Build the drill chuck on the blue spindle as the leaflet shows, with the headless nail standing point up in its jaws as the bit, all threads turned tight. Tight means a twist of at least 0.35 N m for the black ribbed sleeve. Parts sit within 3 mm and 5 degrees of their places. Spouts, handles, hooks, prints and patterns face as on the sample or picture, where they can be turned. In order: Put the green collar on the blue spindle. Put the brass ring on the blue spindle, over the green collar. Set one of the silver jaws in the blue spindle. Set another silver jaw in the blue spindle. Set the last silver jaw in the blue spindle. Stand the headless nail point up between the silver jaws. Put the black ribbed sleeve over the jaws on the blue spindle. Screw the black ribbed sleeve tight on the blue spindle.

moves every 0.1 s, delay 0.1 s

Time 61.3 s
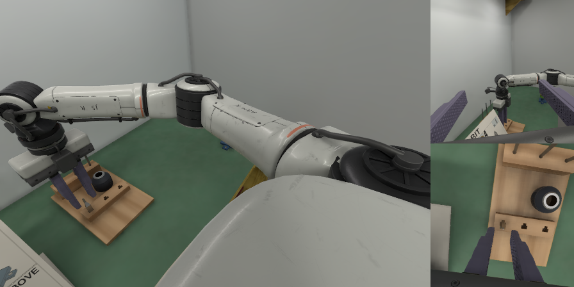C538 R418612331500600500552499585029e492548342 L412511237508507599599489492128e413577146 E442538

R500518500
R500513500500500501471
R500507500
hold
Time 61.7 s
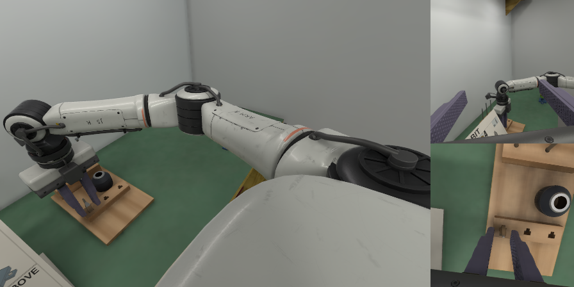C538 R418619332500600501552500585029e493551342 L412511237508507599599489492128e413577146 E442538

hold
hold
hold
R500498500
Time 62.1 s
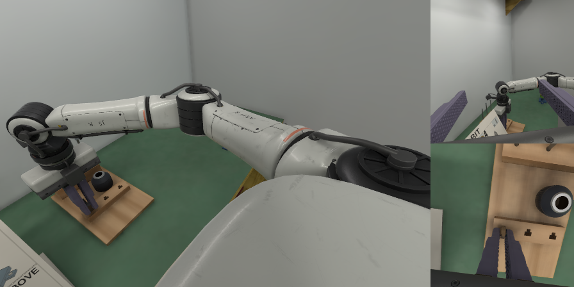C538 R418619332500600501552500585010e493551342 L412511237508507599599489492128e413577146 E442538

R500489500
R501478501500501500500
R507468506500510500500
R515462513499520499500
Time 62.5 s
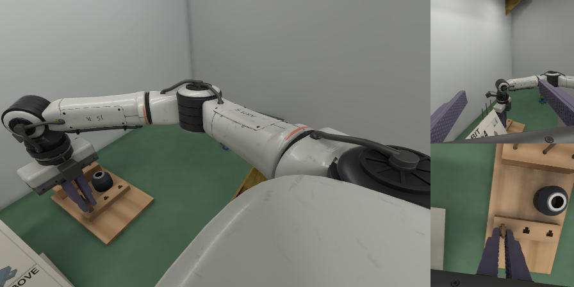C538 R419613332499600501555500584010e494547344 L412511237508507599599489492128e414577146 E442538

R526463523499529499500
R536467532500535500500
R542474538500539500500
R544480540500541499500
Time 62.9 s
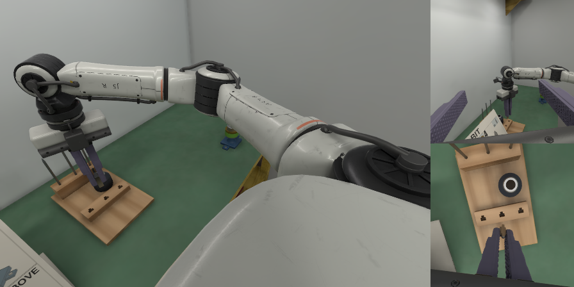C538 R431597344499600501587501550010e508542352 L412511237508507599599489492128e413577146 E442538

R545484541500543499500
R545486541500544500500
R546489541500545500500
R546491542500546500500
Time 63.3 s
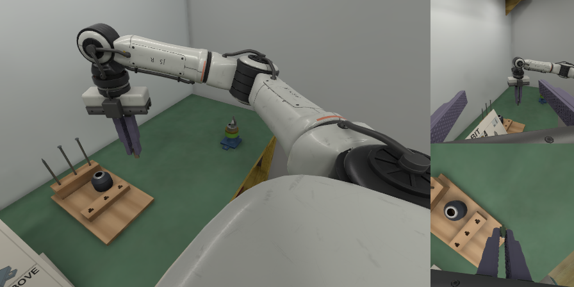C538 R451590362499600501599501486010e526540357 L412511237508507599599489492128e413577146 E442538

R546493542499547500500
R546494542500547500500
R546495542500546499500
R546496542500546499500
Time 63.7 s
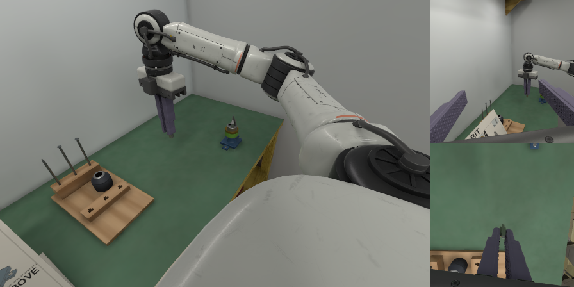C538 R471587381499600500566501425010e542540357 L412511237508507599599489492128e413577146 E442538

R546497542500545500500
R547498542500543500500
R547499542500541500500
R545500542500539500500
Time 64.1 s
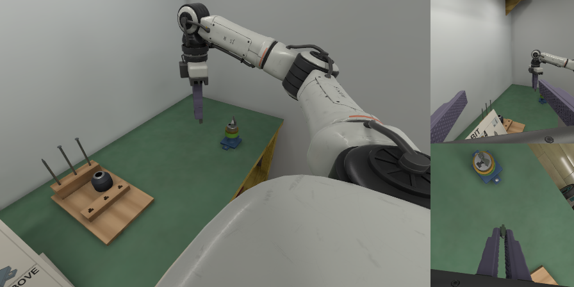C538 R492586400499600499504500400010e550539356 L412511237508507599599489492128e413577146 E442538

R543502540501535500500
R539504536501529500500e502496499
R529506526501521499500e499495500
R517507516501512499500
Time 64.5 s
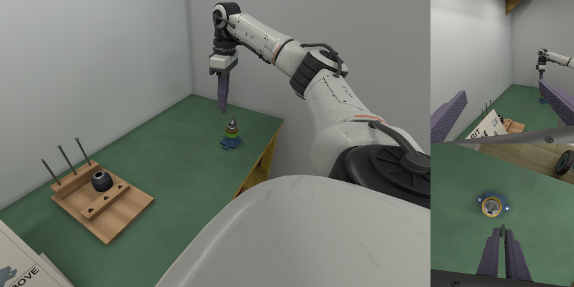C538 R510587416498600500455499411010e552538356 L412512237508507599599489493128e414578146 E442538

R507505508501505499500
hold
hold
hold
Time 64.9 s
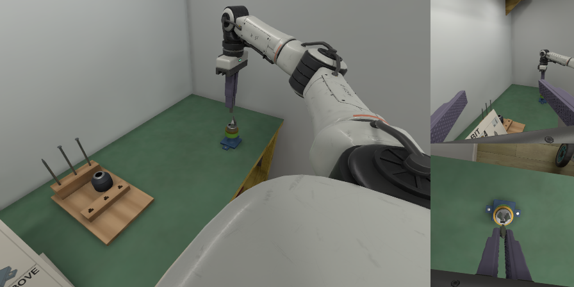C538 R513589419499600501448500414010e551538356 L412512237508507599599489492128e414578146 E442538

hold
R499509500
R498518500
R499524500
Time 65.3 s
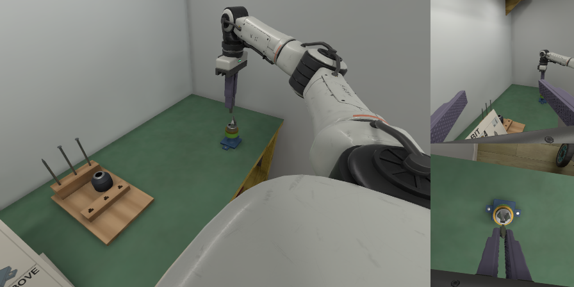C538 R512592419499600501448500414010e552539356 L412512237508507599599489492128e414578146 E442538

R500525500
R500521500
R500516500
R500513500
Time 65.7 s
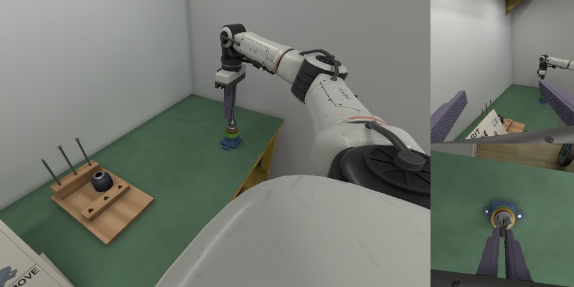C538 R512602419499600500448500414010e553542356 L412512237508507599599489492128e413578146 E442538

R500511500
R500511500
R500511500
R500507500
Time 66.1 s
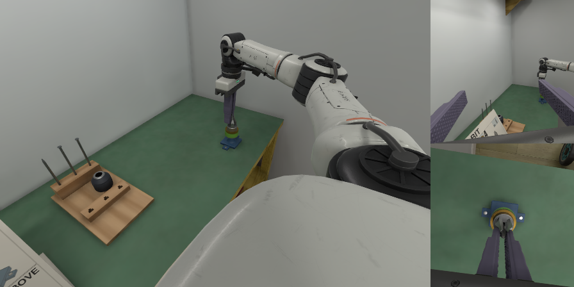C538 R512607419499600501448500414010e553543356 L412512237508507599599489492128e413578146 E442538

hold
hold
R500501500500500500516
hold
hold
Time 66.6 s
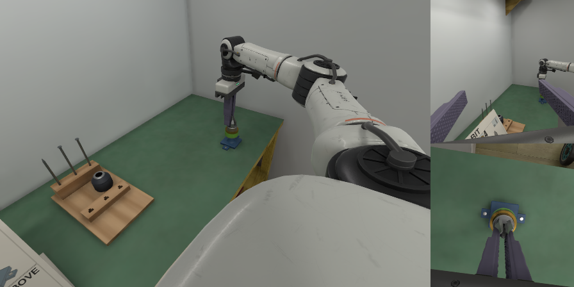C538 R512608419499600501448500414012e553543356 L412512237508507599599489492128e414578146 E442538

hold
R499494500
R500483500
R498474500500498500500
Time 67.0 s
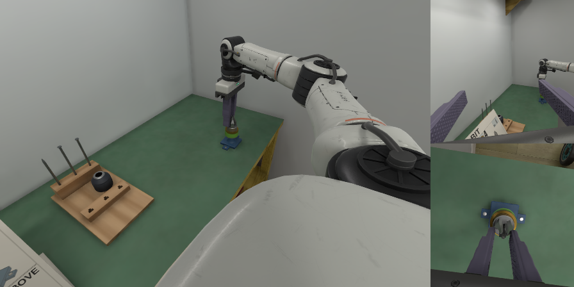C538 R512606419499600501448500414026e553543356 L412512237508507599599489492128e414578146 E442538

R497468498500495500500
R485467492501488502504
R468469484502478503500
R455474477503470504500
